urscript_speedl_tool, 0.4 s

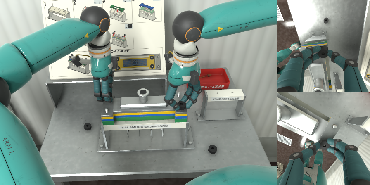R 95 503 510, -1 100 -1, 85 1 52, 15, tips 0 -17 145, 12 16 146, -12 15 146. L -120 504 566, 0 100 0, 17 0 99, 16, tips 0 17 146, 12 -15 146, -12 -17 147. Base. Camera 692, -3 66 75, 100 5 0

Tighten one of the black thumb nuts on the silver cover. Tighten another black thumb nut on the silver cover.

speedl(in_tool([0.002, 0.002, 0.000, 0.01, 0.00, 2.23]), a=5) # right
rq_move(255) # right
set_thumb([0.000, 0.000, 0.000]) # right
set_index([0.000, 0.000, 0.000]) # right
set_middle([0.000, 0.000, 0.000]) # right
speedl(in_tool([-0.003, -0.003, 0.000, 0.00, -0.01, 2.22]), a=5) # left
rq_move(252) # left
set_thumb([0.000, 0.000, 0.000]) # left
set_index([0.000, 0.000, 0.000]) # left
set_middle([0.000, 0.000, 0.000]) # left
set_base([0.000, 0.000, 0.000])
